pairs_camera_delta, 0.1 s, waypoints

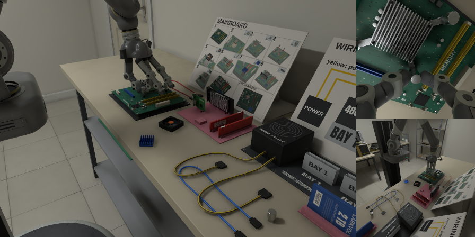R -130 -116 1014, 17 90 39, 84 7 -54, 11, tips 0 -19 175, 30 107 171, 0 16 178, -30 106 171. Camera 434, -2 -88 -47

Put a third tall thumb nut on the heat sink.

position x=+0 y=-1 z=+0 rotation rx=+0.5 ry=+22.5 rz=+12.1 grip=-11 thumb thumb_x=+0 thumb_y=+5 thumb_z=-2 index index_x=+0 index_y=-5 index_z=+3 middle middle_x=+0 middle_y=-8 middle_z=-3 ring ring_x=+0 ring_y=-5 ring_z=+3
